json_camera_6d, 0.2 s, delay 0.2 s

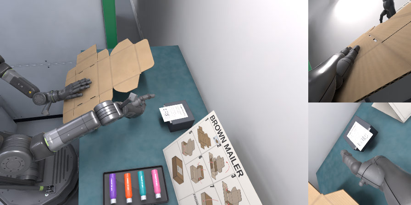R -72 -24 872, 5 -60 80, 65 62 44, 0, tips 90 66 80, 21 66 125, 4 47 121, -13 59 122, -26 59 109. L -365 -28 1075, 81 21 55, -55 58 60, 29, tips 55 -104 74, 27 -143 97, 4 -154 101, -17 -145 97, -40 -122 86. Base. Camera 1671, 9 -61 -79
{"right": {"position": [-0.072, -0.024, 0.872], "rotation": [0.758, -0.498, -0.421, 0.651, 0.622, 0.435], "gripper": 0.000, "thumb": [0.090, 0.066, 0.080], "index": [0.021, 0.066, 0.125], "middle": [0.004, 0.047, 0.121], "ring": [-0.013, 0.059, 0.122], "little": [-0.026, 0.059, 0.109]}, "left": {"position": [-0.365, -0.028, 1.075], "rotation": [0.191, 0.786, -0.588, -0.554, 0.581, 0.597], "gripper": 0.029, "thumb": [0.055, -0.104, 0.074], "index": [0.027, -0.143, 0.097], "middle": [0.004, -0.154, 0.101], "ring": [-0.017, -0.145, 0.097], "little": [-0.040, -0.122, 0.086]}, "base": [0.000, 0.000, 0.000]}

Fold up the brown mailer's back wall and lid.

{"right": {"position": [-0.085, -0.073, 0.909], "rotation": [0.759, -0.498, -0.420, 0.650, 0.623, 0.435], "gripper": 0.000, "thumb": [0.090, 0.067, 0.080], "index": [0.021, 0.067, 0.125], "middle": [0.004, 0.048, 0.121], "ring": [-0.013, 0.058, 0.122], "little": [-0.023, 0.058, 0.109]}, "left": {"position": [-0.365, -0.028, 1.078], "rotation": [0.197, 0.789, -0.582, -0.572, 0.574, 0.586], "gripper": 0.029, "thumb": [0.057, -0.103, 0.075], "index": [0.027, -0.143, 0.096], "middle": [0.004, -0.153, 0.103], "ring": [-0.017, -0.145, 0.097], "little": [-0.040, -0.122, 0.085]}, "base": [0.000, 0.000, 0.000]}
